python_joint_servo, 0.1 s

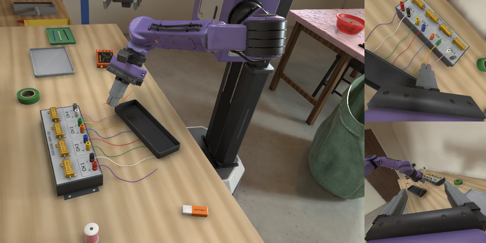R joints 134 62 35 132 70 -26 44, 445 -47 225, 32 94 -7, 93 -33 -15, 94. L joints -50 120 -139 123 39 88 84, 512 326 85, 43 35 -83, 70 -71 7, 1. Torso joints 648. Camera 605 1040 630, -32 -71 -63, -95 28 16
right.servo_j([2.333, 1.077, 0.611, 2.301, 1.222, -0.456, 0.767])
right.gripper.move(0.094)
left.servo_j([-0.871, 2.094, -2.420, 2.143, 0.680, 1.537, 1.469])
left.gripper.move(0.001)
torso.move(0.648)

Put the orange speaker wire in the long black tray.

right.servo_j([2.332, 1.077, 0.612, 2.301, 1.224, -0.455, 0.764])
left.servo_j([-0.864, 2.031, -2.424, 2.203, 0.578, 1.705, 1.611])
left.gripper.move(0.003)
